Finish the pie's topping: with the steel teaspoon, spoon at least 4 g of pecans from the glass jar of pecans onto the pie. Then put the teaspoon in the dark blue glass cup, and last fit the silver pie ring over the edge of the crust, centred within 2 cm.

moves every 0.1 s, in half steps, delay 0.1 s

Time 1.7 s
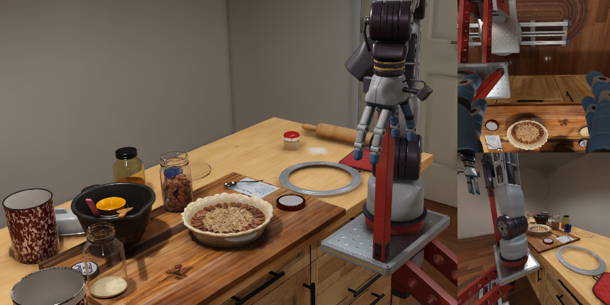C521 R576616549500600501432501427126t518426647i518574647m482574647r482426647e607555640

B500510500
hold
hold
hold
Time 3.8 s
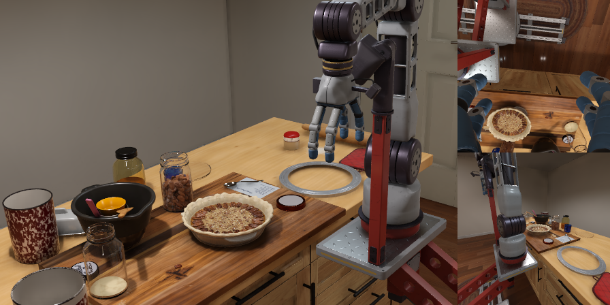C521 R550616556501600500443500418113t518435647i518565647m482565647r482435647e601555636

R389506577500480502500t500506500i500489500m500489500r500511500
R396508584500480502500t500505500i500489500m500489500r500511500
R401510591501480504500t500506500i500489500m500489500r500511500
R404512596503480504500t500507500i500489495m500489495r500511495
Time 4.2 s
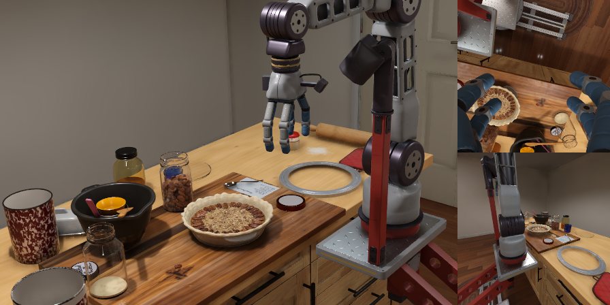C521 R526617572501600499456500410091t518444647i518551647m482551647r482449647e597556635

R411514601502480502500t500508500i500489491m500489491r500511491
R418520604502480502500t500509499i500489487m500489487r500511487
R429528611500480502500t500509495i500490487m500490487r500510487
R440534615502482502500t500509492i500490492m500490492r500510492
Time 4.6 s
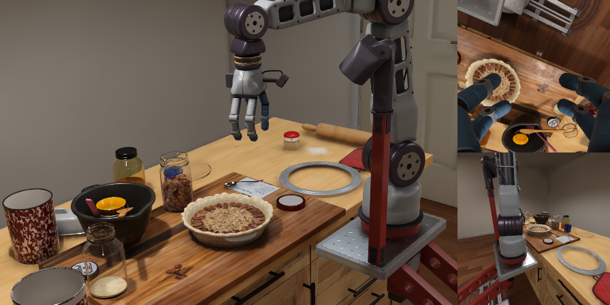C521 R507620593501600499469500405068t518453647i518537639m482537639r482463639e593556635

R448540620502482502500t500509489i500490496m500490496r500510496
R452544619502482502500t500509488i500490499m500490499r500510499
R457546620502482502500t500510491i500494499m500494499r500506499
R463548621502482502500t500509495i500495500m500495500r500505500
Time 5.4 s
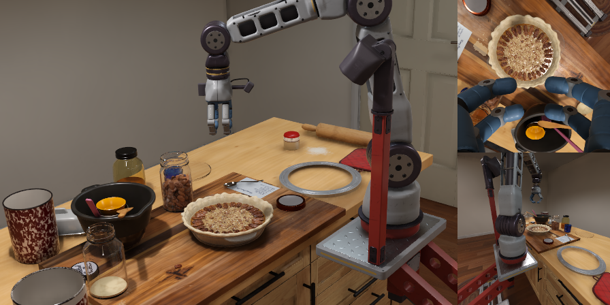C521 R491639644500600499496499400029t518475631i518520631m482520631r482480631e583557641

R505562621502484500500t500505497i500492496m500492496r500508496
R507562620502484502500t500502500i500501500m500501500r500499500
R511564620502484502500t500502500i500498500m500498500r500502500
R517566617502484500500t500501502i500504502m500504502r500496502
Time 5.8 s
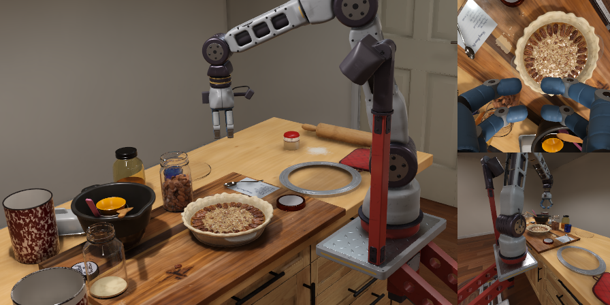C521 R492652670500600499507499400018t518480629i518515629m482515629r482485629e578559648

R524570612502486500500
R531572606502486502500
R539574605502486502500
R543576602502486500500
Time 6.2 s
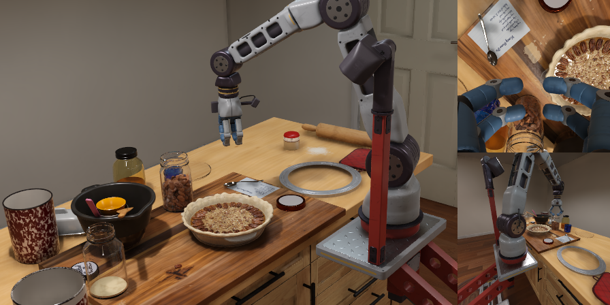C521 R497667694500600499519499402021t518481631i518518630m482518630r482482630e573561657

R542578597502486500500
R541578589502488500500
R539578577
R537578567502496500500
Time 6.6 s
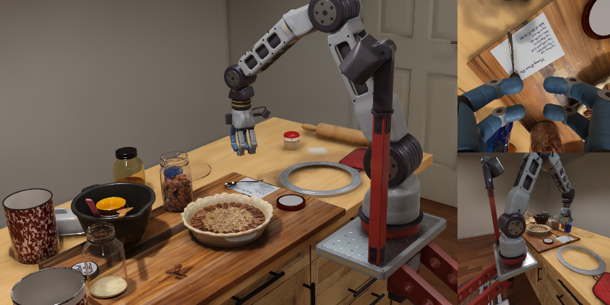C521 R506684715500600499528499404021t518481631i518519630m482519630r482481630e568566669

R536578557
R532574548
R521546527
R508516509
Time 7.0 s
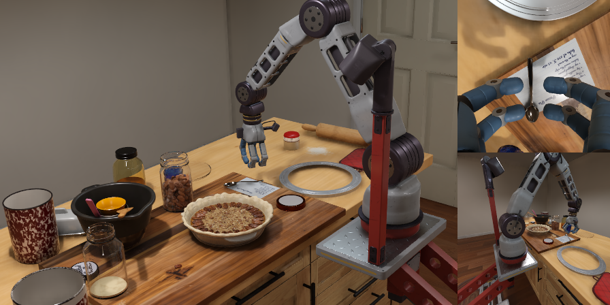C521 R514700727500600499530499405021t518481631i518519630m482519630r482481630e563572680

hold
hold
R500518500
R502540500502500500500
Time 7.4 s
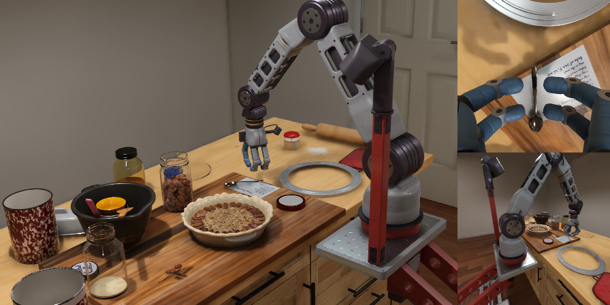C521 R515702728500600500530500405021t518481631i518519630m482519630r482481630e563573681

R502548500
R502540500
R500532500500502500500
R500522500
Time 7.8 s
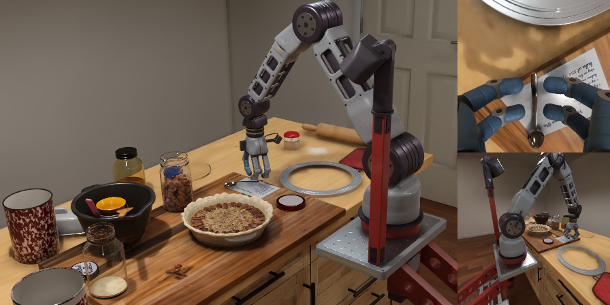C521 R515711728500600500530500405021t518481631i518519630m482519630r482481630e559576685

R500518500
R500514502
R500508500
R500504500
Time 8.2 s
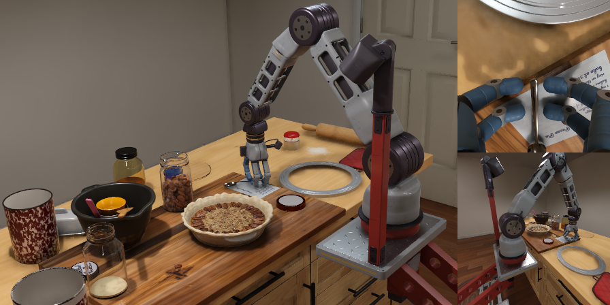C521 R515715728500600500530500404021t518481631i518519630m482519630r482481630e557578687

R500502500
hold
Rt500503499i500499500m500499500r500501500
Rt500506499i500496500m500495500r500505500
hold
Rt500504500i500496500r500505500
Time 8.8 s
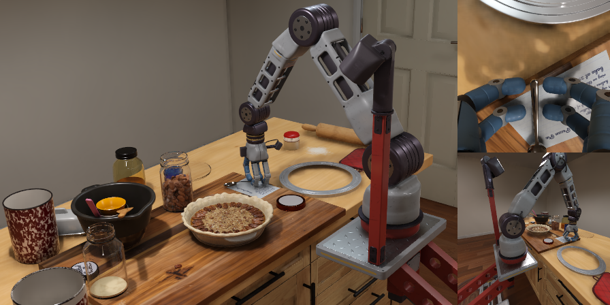C521 R515716728500600500530500404016t518485630i518517630m482517630r482483630e557578687

Rt500502501i500496501m500496501r500505501
Rt500502501i500496501m500496501r500505501
Rt500503500i500496500m500496500r500505500
Rt500504500i500495500m500495500r500505500
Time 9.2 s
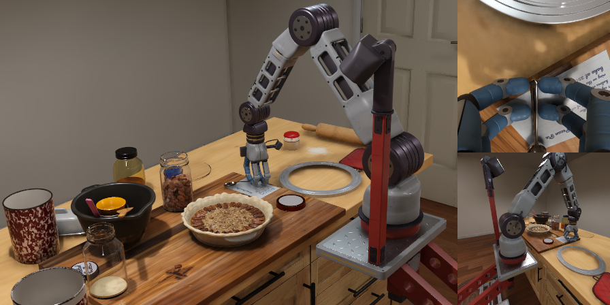C521 R515715728500600500530500404008t518488631i518512631m482512631r482489631e557578687

Rt500504500i500495500m500495500r500505500
Rt500501500i500498500m500501500r500499500
Rt500502498i500495497m500495497r500505497
Rt500502497i500495496r500505496
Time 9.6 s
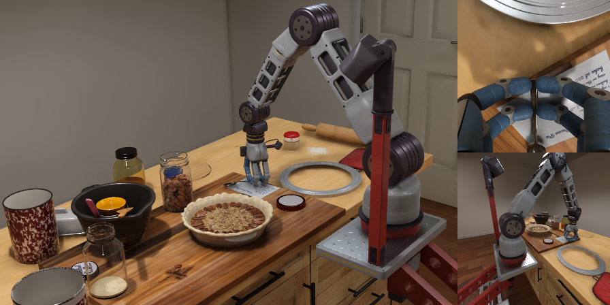C521 R515715728500600500530500404004t518491631i518510631m482511631r482491631e557578687

hold
hold
R500488500
R500472500500504500500
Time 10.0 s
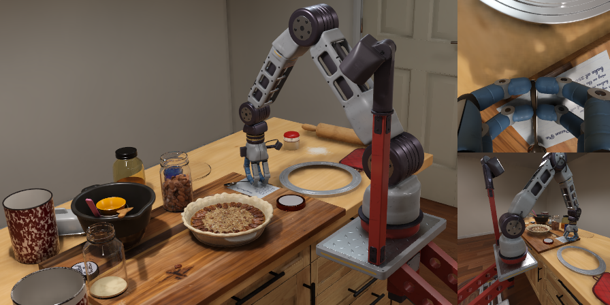C521 R515715728500600500530500404004t518490630i518510630m482510630r482491630e557578687

R500444500500512502500
R500420498500518500500
R495400495500526500500
R489392492498536498500t500504498i500494497m500496498r500506497
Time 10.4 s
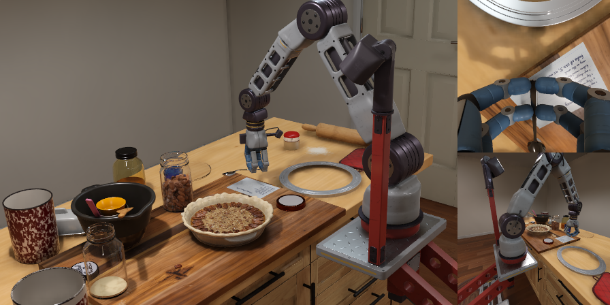C521 R515702728500600501520501402004t518490630i518510630m482509630r482491630e562573682

R477390483497546496500t500505497m500495497r500507496
R465394473497554494500i500493496m500494497r500508496
R452398463497560492500i500492495m500493496r500508495
R445402460495564493500t500506496i500491495m500492496r500509494
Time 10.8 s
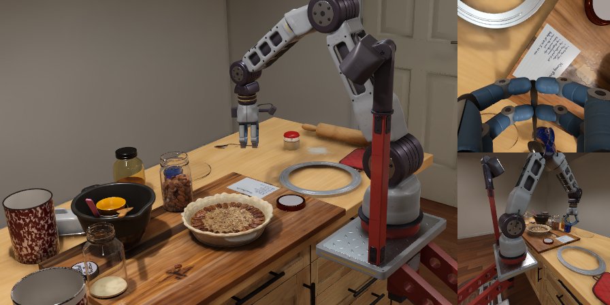C521 R510679724503600499484500401003t518490630i518510630m482509630r482492630e569567672

R440412457492566489500
R440422455486566488500t500507495i500490494m500491495r500511493
R436438456479564485500
R438448457473562484500t500508495i500488493m500490494r500512492
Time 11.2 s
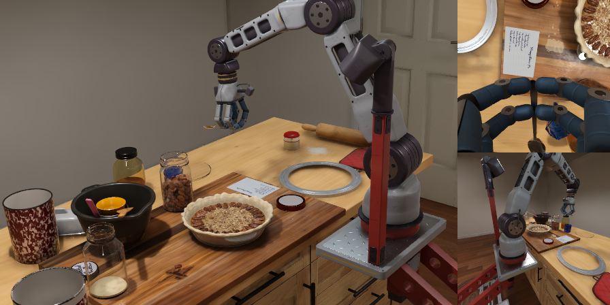C521 R497660714508599489440497420003t518490630i518510629m482509629r482492630e566567669

R436458458469560483500t500509494i500487493m500489494r500513491
R436460458465560483500
R436464458463560484500t500510493i500486492m500488493r500515490
R438466457463560484500
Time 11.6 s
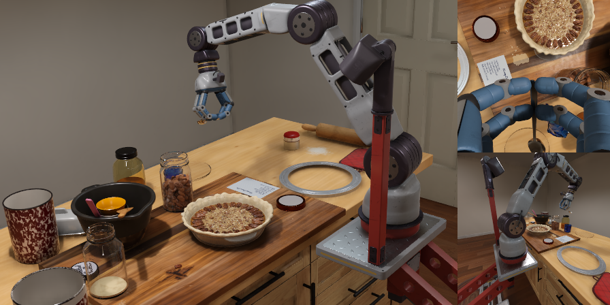C521 R483651704510592463411492456003t518490630i518509629m482509629r482492630e555574674

R438468457463558486500t500511493i500485491m500487493r500516489
R438470455462554488500t500512492i500485491m500486492r500517488
R438476455460550492500
R436486456461544496500
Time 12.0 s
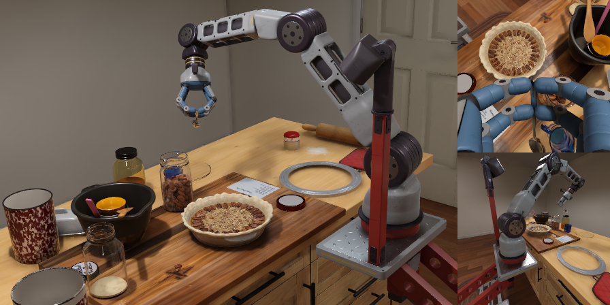C521 R469643694499579438400496497002t518490631i518509629m482508629r482492631e548580679

R434494454460540502500
R431502450459536507500
R433504450457534509500
R438506453461532508500
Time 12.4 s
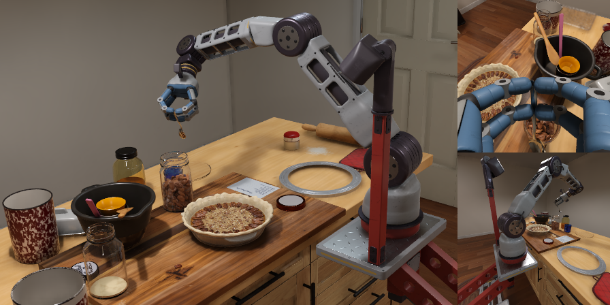C521 R455641683478557421403498526002t518490631i518509629m482508629r482492631e545583681

R461504472475520506500
R486504490490508504500
Rt500512491m500487493r500517487
R500500502
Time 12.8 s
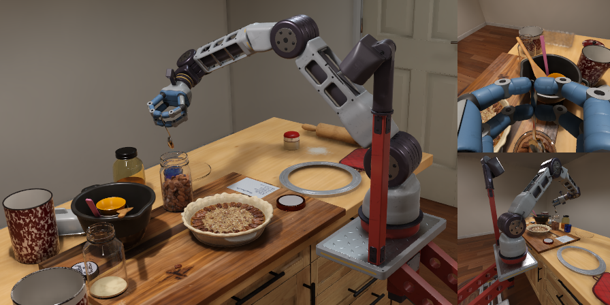C521 R447641678467544417407500537002t518490631i518509629m482508629r482492631e543584681

R505500505504500499500
R529498520525498492500
R556498535550498484500
R568506546562496480500
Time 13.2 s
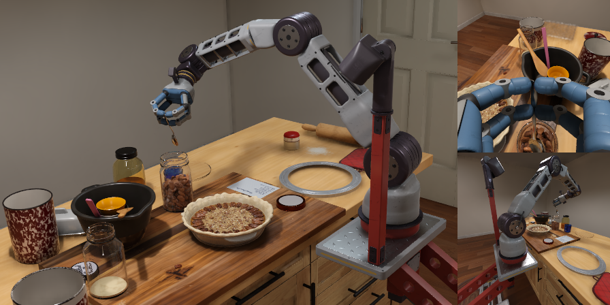C521 R452641681469555422407499536002t518490631i518509629m482508629r482492631e545582680

R568520546563492478500
R566538546563490478500i500486492m500487494r500518486
R566550544564488482500
R562564543560488482500
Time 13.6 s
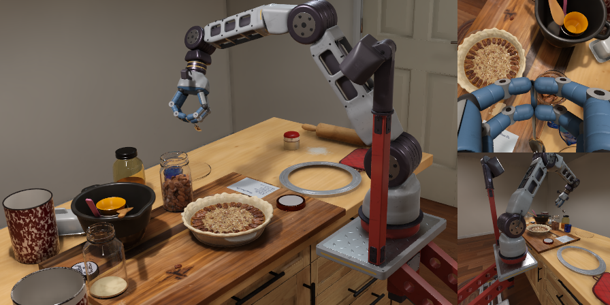C521 R467648692484587454405498530002t518490631i518509629m482508629r482492631e555573672

R561572539556488483500
R555584538548486486500
R550590534537486490500
R546602531525488494500
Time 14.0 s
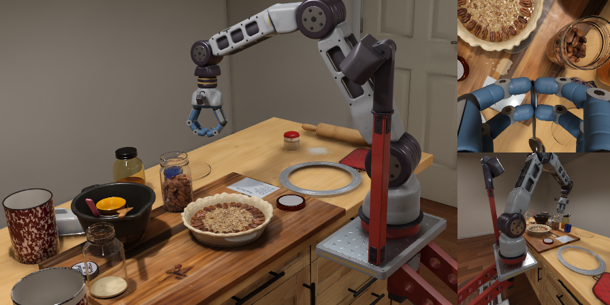C521 R480664701496599488402499520002t518490631i518509629m482508629r482492631e559569666

R541604528517490495500
R532600523511490492500
R523594519506492489500
R512586510501494484500
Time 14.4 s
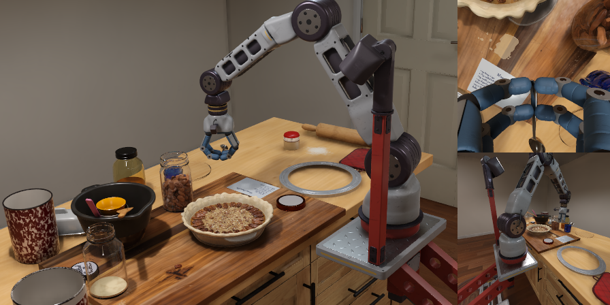C521 R488686707502600498401502513002t518490631i518509629m482508629r482492631e557570668

R505578505501496480500
R500572502500496478500
R498564500499498480500t500512490i500486493m500488494r500518485
R496558501499498482500
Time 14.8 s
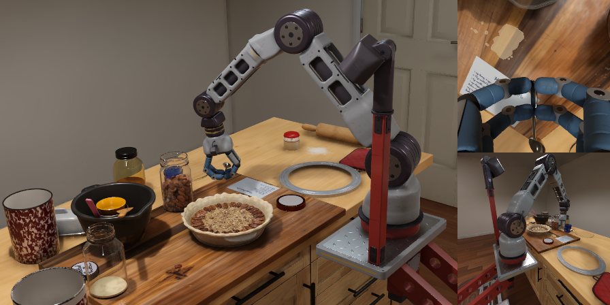C521 R489702708517599499402517509002t518490631i518509629m482508629r482492631e545579673

R498546500500498486500
R498536498
R500526500500500498500
R500520500500500498500
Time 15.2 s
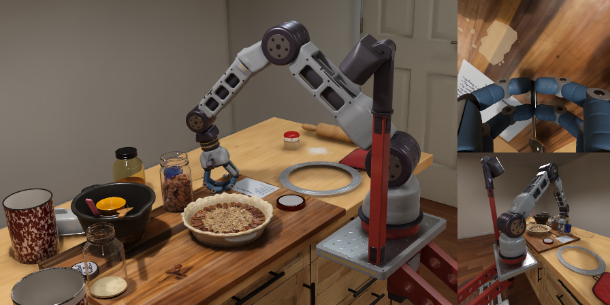C521 R489711708525597498403525508002t518490631i518509629m482508629r482492631e537587676

R500518500
R500510500
hold
hold
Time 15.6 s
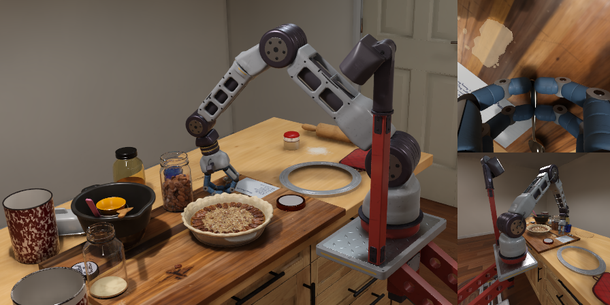C521 R489714708525597499404525509002t518490631i518509629m482508629r482492630e535589676

Rt500507495i500493497m500494498r500510493
Rt500500501i500499500m500499500r500501500
Rt500499500i500501500m500501500r500499500
hold
Rt500499499i500502500m500501500r500499499
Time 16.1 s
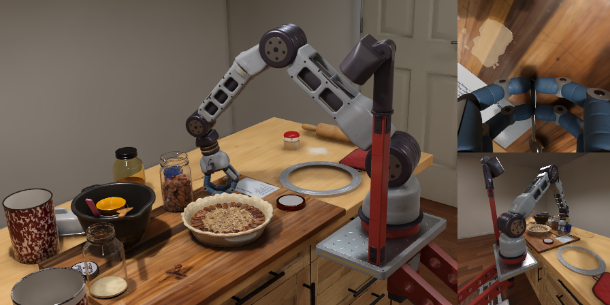C521 R489714708525597499404525508003t518490631i518509630m482509629r482491631e535589676

Rt500498500m500502500
Rt500495500i500505500m500505500r500495500
Rt500492500i500509500m500509501r500491500
Rt500492499m500509501r500490500
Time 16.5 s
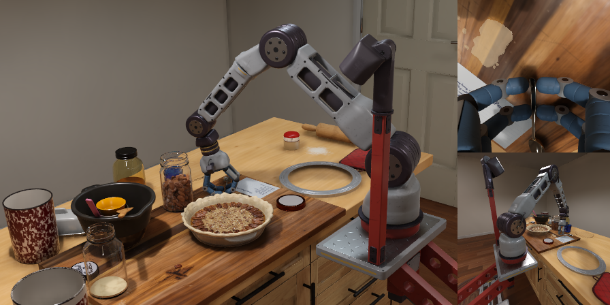C521 R489714708525597498404525508010t518486631i518512630m482512629r482488630e535589677

Ri500506501r500493500
Rt500498500i500503501
hold
hold
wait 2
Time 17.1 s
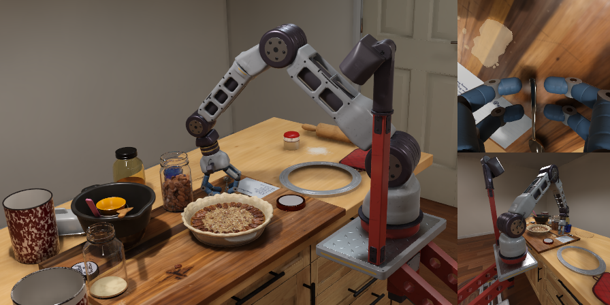C521 R489714708525597498404525508023t518480631i518519631m482519630r482480631e535589677

hold
R500496500t500501500r500501500
R502490498
R502484498498500502500
R502482500499500508500
R504474501501500518500
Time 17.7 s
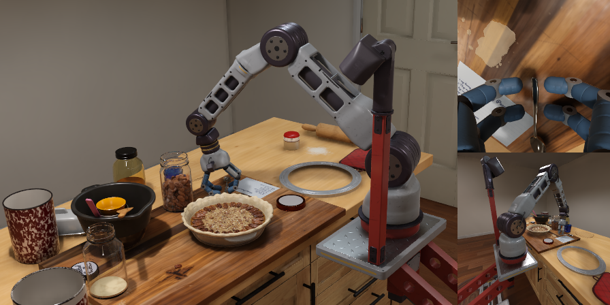C521 R489712708525597498403525508023t518481631i518519631m482519630r482481630e536588676

R504466499502500526500
R504460499503500530500
R504462499502500528500
R504476501503500518500
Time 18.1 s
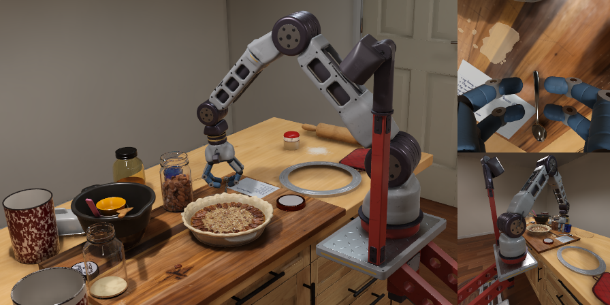C521 R489706708508600499401508508023t518481631i518519631m482519630r482481630e546579674

R500492502
hold
hold
R499520496498496511500t500502500i500498500m500499501r500502500
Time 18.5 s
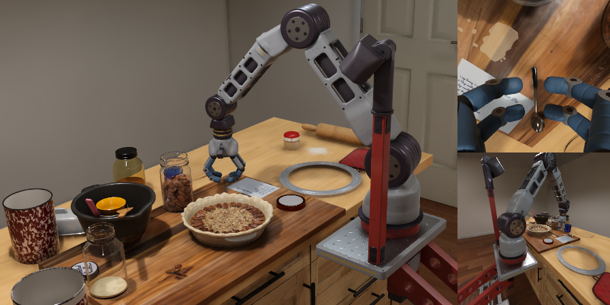C521 R490703708500600501400500508023t518481631i518519631m482519630r482481630e550576672

R499538496499492520500t500501499i500498499m500499499
R500542498500490522500t500504498i500493497m500494497r500507497
R500536498501492518500t500501500i500499500m500498500r500501500
R500528500502496510500t500502499i500496499m500496499r500504498
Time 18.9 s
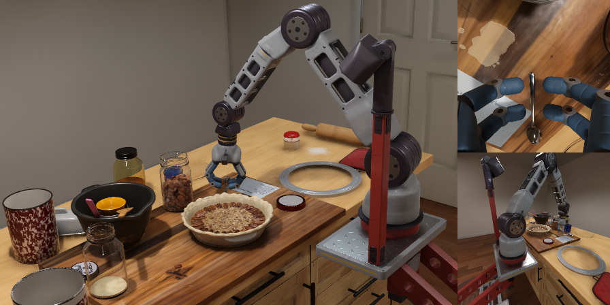C521 R489709707489599500401489504019t518482630i518517630m482518629r482483630e550576674

R500520498501500504500t500499501i500502502m500501502r500498502
R500518498
R500516500
R500510500
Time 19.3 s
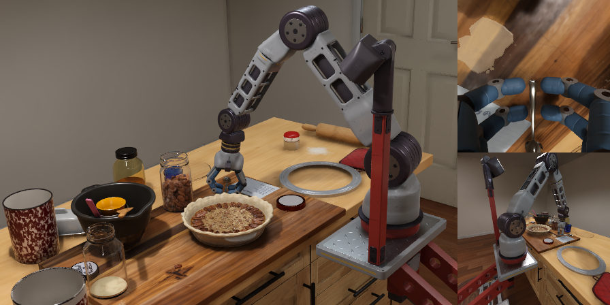C521 R489714707484599500401484502017t518483630i518516630m482516630r482484630e549578675

R500504500r500499500
R500502500
hold
Rt500502501i500498500m500498500r500501501
Rt500505500i500495500m500495500r500504500
hold
Rt500504500i500495500m500495500r500505500
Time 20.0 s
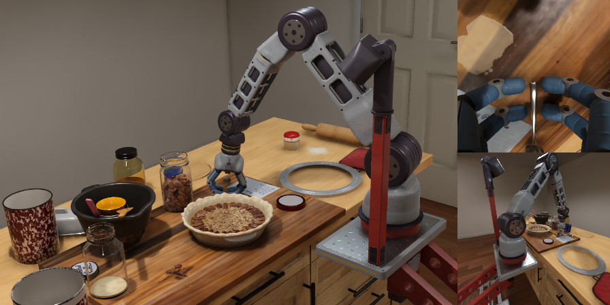C521 R489715707484599500401484502014t518485630i518515631m482515630r482485630e548578676

Rt500503500i500495500m500495500r500504500
Rt500503500i500495500m500495500r500504500
Rt500503500i500495500m500495500r500505500
Rt500504500i500495500m500501500r500499500
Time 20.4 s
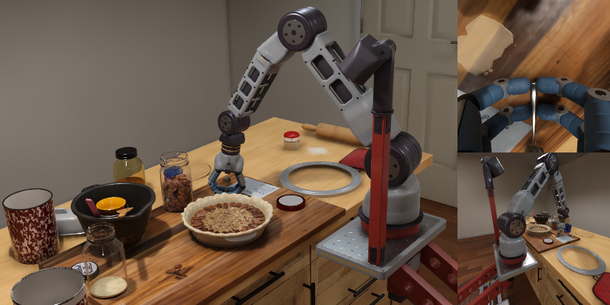C521 R489715707484599500401484502004t518490630i518510631m482510631r482490630e548578676

Rt500502498i500494496m500495496r500505497
Rm500494496
hold
Rt500503498m500495498
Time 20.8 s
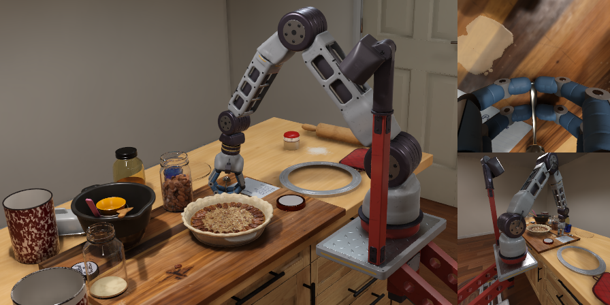C521 R489715707484599500401484502003t518490631i518509631m482509630r482490630e548578676

Rt500504497i500494496m500495498r500506497
hold
Rt500505497i500492495m500493497r500508496
hold
R498502498499500492500t500506496i500490494m500492496r500509495
R498502498499500484500
